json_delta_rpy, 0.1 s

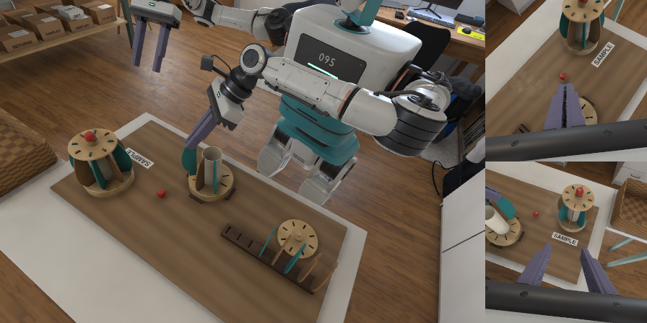R 481 -375 282, 52 26 -81, 44 -90 0, 56. L 529 -106 204, 49 -28 -83, -51 -86 -1, 3. Base. Camera 792 270 656, -53 -41 -75, -70 70 11

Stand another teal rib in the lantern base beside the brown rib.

{"left": {"position": {"x": -1.4, "y": -0.8, "z": -6.4}, "grip": 0.00}}
